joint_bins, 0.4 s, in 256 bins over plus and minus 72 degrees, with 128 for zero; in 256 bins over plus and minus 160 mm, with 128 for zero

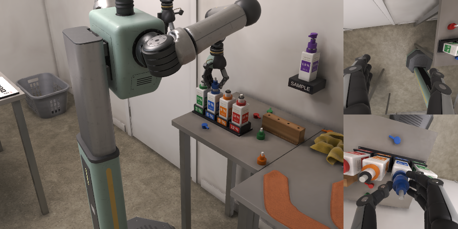R joints 107 2 -109 94 -70 15 64, 481 49 1025, 0 0 -100, -46 89 1, 32, tips 0 -25 145, 23 20 147, 0 24 147, -23 20 147. L joints -16 128 14 114 -68 31 -140, 442 428 1157, 0 0 -100, 0 -100 0, 126, tips 0 76 145, 23 -74 147, 0 -74 147, -23 -74 147. Torso joints 813. Base. Camera -411 -1212 1720, 41 78 -48, 88 -48 -3

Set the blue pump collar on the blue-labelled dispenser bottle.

128 128 128 128 128 128 216 33 128 130 128 128 127 128 128 127 128 128 127 128 128 128 128 128 128 128 128 255 128 128 128 128 128 128 128 128 128 128 128 128 127 128 128 128
